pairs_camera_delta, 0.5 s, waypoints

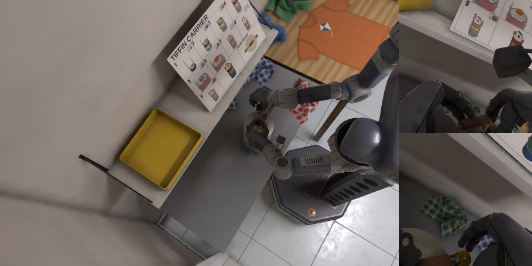R 263 -118 1323, 13 34 93, -70 -63 33, 29, tips 14 25 124, 24 67 125, 7 69 125, -10 40 61, -22 39 56. L 251 -41 1247, 27 -66 70, 96 18 -20, 10, tips 15 -34 124, 24 -60 125, 5 -59 125, -10 -43 56, -22 -42 51. Base. Camera 1484, -13 -34 -93

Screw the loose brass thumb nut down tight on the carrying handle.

R: position x=+1 y=+1 z=+0 rotation rx=-3.7 ry=-9.7 rz=-25.9 grip=+1 thumb thumb_x=+0 thumb_y=+0 thumb_z=+0 index index_x=+0 index_y=+1 index_z=+0 middle middle_x=+0 middle_y=+0 middle_z=+0 ring ring_x=+0 ring_y=+0 ring_z=+4 little little_x=+1 little_y=+0 little_z=+4 | L: position x=+0 y=+0 z=+0 rotation rx=-0.1 ry=+0.0 rz=-0.1 grip=-10 thumb thumb_x=+3 thumb_y=-18 thumb_z=-7 index index_x=-1 index_y=+7 index_z=-1 middle middle_x=+0 middle_y=+13 middle_z=-7 ring ring_x=+0 ring_y=+0 ring_z=+0 little little_x=+1 little_y=+1 little_z=+1 | base forward=+0 left=+0 turn_left=+0.0
